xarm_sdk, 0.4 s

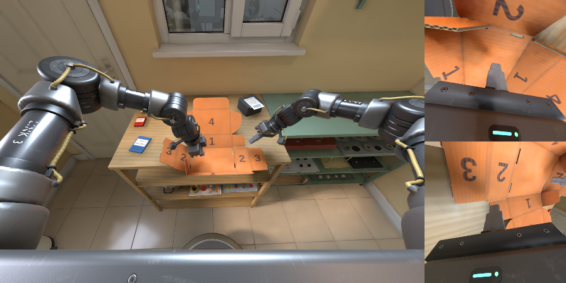R 580 -199 65, 4 55 -83, -38 78 50, 0. L 514 47 54, 13 -23 -96, 99 6 12, 0. Base. Head 0 50. Camera 126 -3 601, 64 0 -77, 0 -100 0
right.set_servo_cartesian([579.6, -199.0, 64.8, 149.2, 14.0, -162.2])
right.set_gripper_position(0)
left.set_servo_cartesian([514.0, 46.9, 53.6, 172.6, 13.6, 91.7])
left.set_gripper_position(0)
base.move(0.0, 0.0, 0.0)
head.move(0.0, 50.0)

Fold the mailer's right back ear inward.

right.set_servo_cartesian([613.9, -214.8, 63.3, 142.9, 8.9, -166.0])
left.set_servo_cartesian([514.2, 46.1, 5.9, 172.5, 13.9, 91.6])
head.move(0.1, 50.0)
